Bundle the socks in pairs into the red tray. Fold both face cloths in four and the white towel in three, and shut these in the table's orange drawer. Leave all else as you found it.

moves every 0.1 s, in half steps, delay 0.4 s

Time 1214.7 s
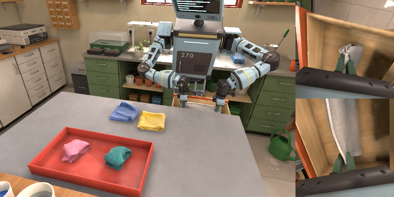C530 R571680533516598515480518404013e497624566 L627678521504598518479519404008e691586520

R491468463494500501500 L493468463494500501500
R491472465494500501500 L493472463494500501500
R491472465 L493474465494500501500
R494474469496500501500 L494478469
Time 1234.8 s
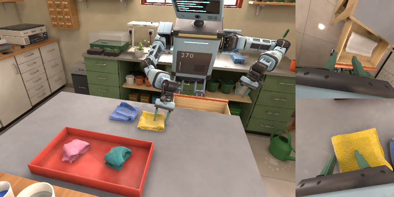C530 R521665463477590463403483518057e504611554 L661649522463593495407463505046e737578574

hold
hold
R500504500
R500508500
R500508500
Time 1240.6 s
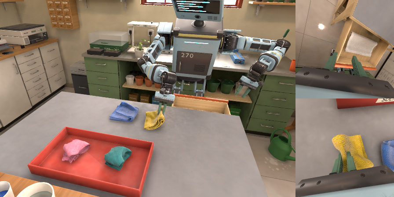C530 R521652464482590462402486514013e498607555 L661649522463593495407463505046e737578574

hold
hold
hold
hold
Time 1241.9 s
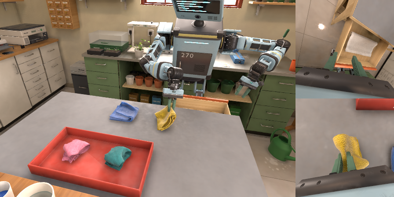C530 R537647464493591460400491498013e502606553 L661649522463593495407463505046e737578574

R574500506500472498500
R575502510500470500500
R575500510500466500500
R574500512500464500500
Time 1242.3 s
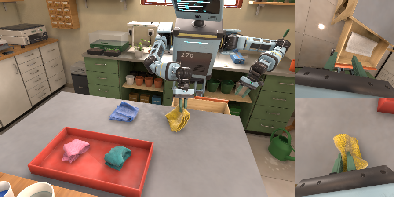C530 R555646463501591459402493481013e510605549 L661649522463593495407463505046e737578574

R572500515500464500500
R569500517500464500500
R565500520500464500500e523494492
R563500522500466500500
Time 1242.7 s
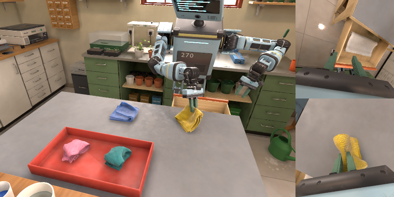C530 R571647465511591460409493460013e517606548 L661649522463593495407463505046e737578574

R560500525500466502500
R559502529500464502500
R557502534500462500500
R558504538500460500500
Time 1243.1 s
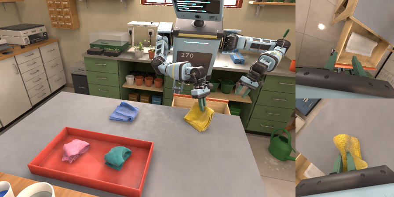C530 R585647469521591464422493437013e523605546 L661649522463593495407463505046e737578574

R557506540500460500500
R553506543500464500500
R545506544500468500500
R535508546500474500500
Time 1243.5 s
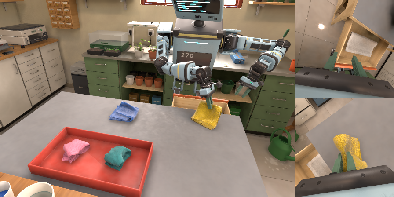C530 R598647476529591471442493419013e528605546 L661649522463593495407463505046e737578574

R530510549500478500500
R524514550500484500500
R520516553500488500500e489516508
R517522556502490500500e487518509
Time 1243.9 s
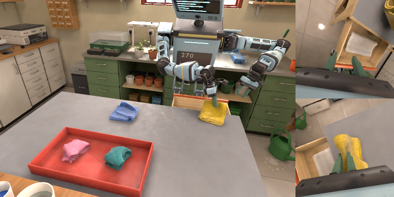C530 R609648485535591479464493407013e531607546 L661649522463593495407463505046e737578574

R517528556502490500500
R516532554500492500500
R514532552500492500500
R511532547
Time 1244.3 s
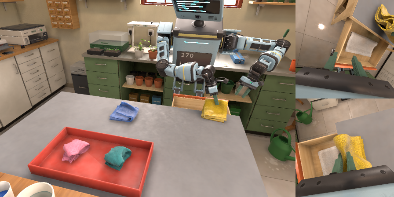C530 R614651496537591483475492404013e530610548 L661649522463593495407463505046e737578574

R510534541
R509534537
R509534535
R508536531
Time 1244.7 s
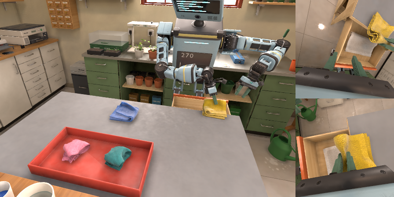C530 R617658508538591486480493402013e529616551 L661649522463593495407463505046e737578574

R507538527
R505538524
R504538522
R504536520
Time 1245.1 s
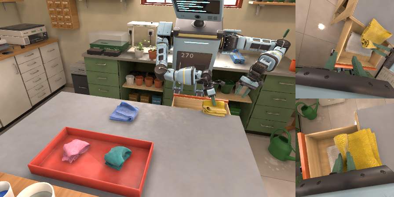C530 R619665516538591486480493402013e528621554 L661649522463593495407463505046e737578574

R503534516
R502534512
R502534510
R502534510
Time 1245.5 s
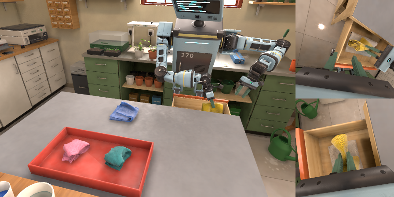C530 R620674521538591486480493402013e528626557 L661649522463593495407463505046e737578574

R502532512
R502530512e502508508
R502530512e501506506
R503530514
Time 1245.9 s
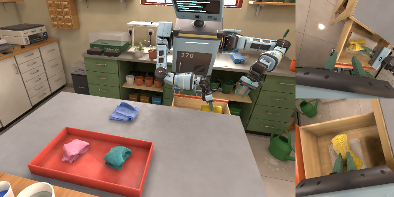C530 R621681523538591486480493402013e528629560 L661649522463593495407463505046e737578574

R505530515
R503528516
R503526516
R503524516
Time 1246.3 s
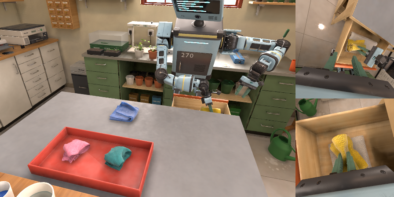C530 R621688526538591486480493402013e529631562 L661649522463593495407463505046e737578574

R503522514
R502516508
hold
hold
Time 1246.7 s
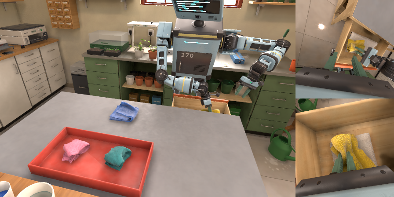C530 R622693529538591486480493402013e529634565 L661649522463593495407463505046e737578574

R498494500
R497482494
R496472491504500499500
R497466486504498499500
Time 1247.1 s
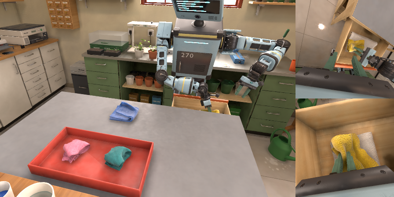C530 R622695530539591485480492402013e530635566 L661649522463593495407463505046e737578574

R497462484504498499500
R497460484
R497460482502500500500
R496460480504498499500
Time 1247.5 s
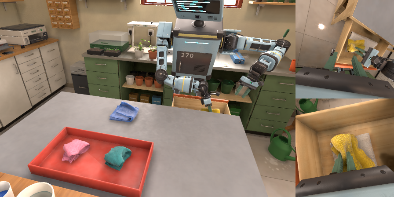C530 R622690529539591486480494402013e529634564 L661649522463593495407463505046e737578574

R496460478504498499500
R493460475
R495462473502500500500
R494460471504498499500
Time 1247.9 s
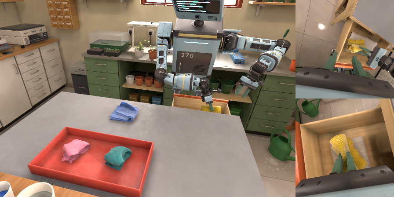C530 R621682525539591489481496402013e528631561 L661649522463593495407463505046e737578574

R495462473
R492462471
R493466473
R495466473
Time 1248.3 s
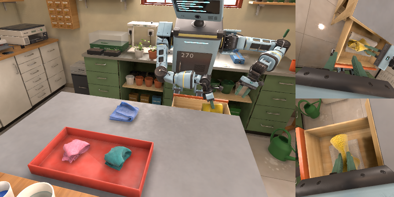C530 R620674520539591491481498402013e528626558 L661649522463593495407463505046e737578574

R495468473
R492470471e501474484
R493474475
R496478478
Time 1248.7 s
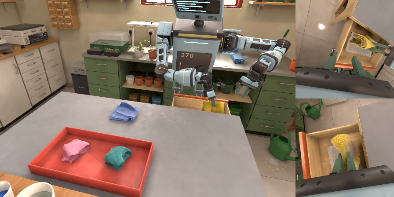C530 R618666514540591492482499402013e529622554 L661649522463593495407463505046e737578574

R498488488
R499494496
hold
hold
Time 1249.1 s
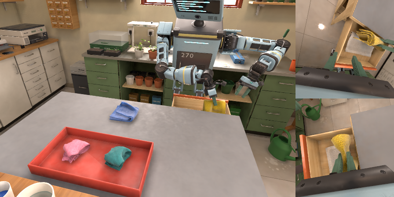C530 R617660508540591492482499402013e529617551 L661649522463593495407463505046e737578574

hold
hold
hold
R500500500502500500500
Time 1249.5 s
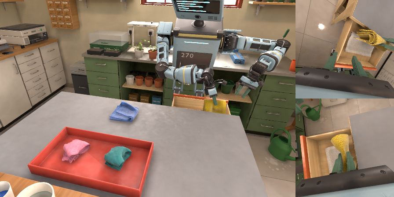C530 R617658507540591492482499402013e529616551 L661649522463593495407463505046e737578574

hold
hold
hold
hold
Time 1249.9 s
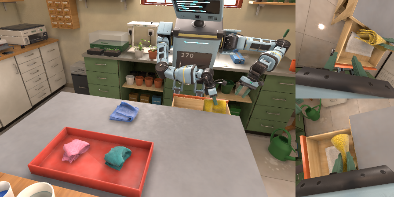C530 R617658507540591492481500402013e530616551 L661649522463593495407463505046e737578574

hold
hold
hold
hold
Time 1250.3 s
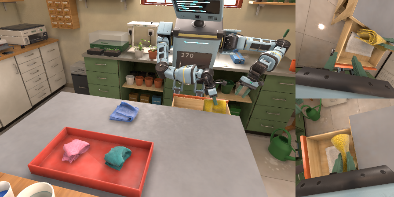C530 R617658507540591492481500402013e530616551 L661649522463593495407463505046e737578574

hold
hold
hold
hold
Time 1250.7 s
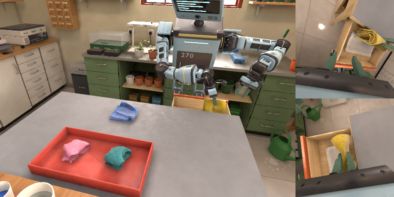C530 R617658507540591492481500402013e530616551 L661649522463593495407463505046e737578574

hold
hold
hold
R500504500489502504500
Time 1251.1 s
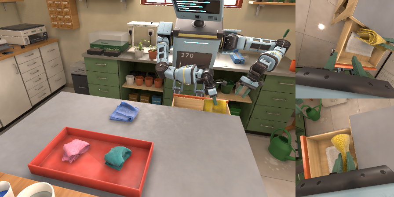C530 R617658507540591492481500402013e530616551 L661649522463593495407463505046e737578574

R500508502479504506500
R500512502473506507500
R500512502469508510500
R500512502469508510500
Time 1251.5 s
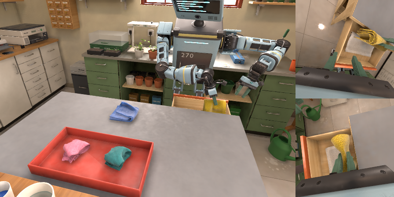C530 R617659507539592489481497402013e529616551 L661649522463593495407463505046e737578574

R501512504471506508500
R501516504473504505500
R501518506476504505500
R502520508480506504500
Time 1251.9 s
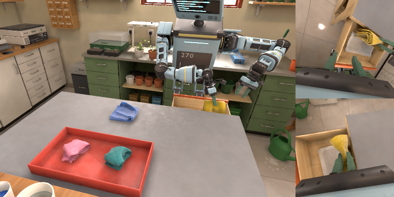C530 R617661507533590471478478405013e528617552 L661649522463593495407463505046e737578574

R502522508480506502500
R503522507482504501500
R501518506486502503500
R501510506492502502500
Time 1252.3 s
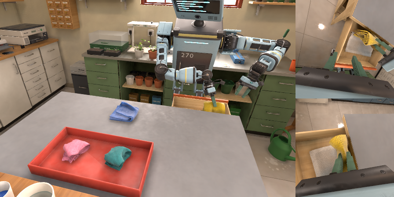C530 R617665508528584454476460412013e528620553 L661649522463593495407463505046e737578574

hold
R500500500
hold
hold
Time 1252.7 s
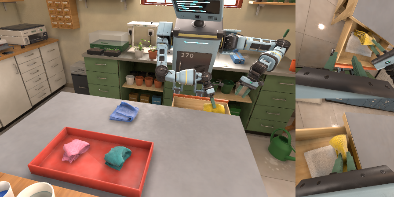C530 R618669510525579444474450417013e528624556 L661649522463593495407463505046e737578574

hold
hold
hold
R502494508498500500500
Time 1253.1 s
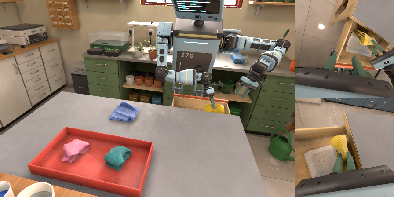C530 R618669510525579444474450418013e528625556 L661649522463593495407463505046e737578574

R503490516496500501500
R504488522496500501500
R505488524496502501500e502498498
R507490525496502501500
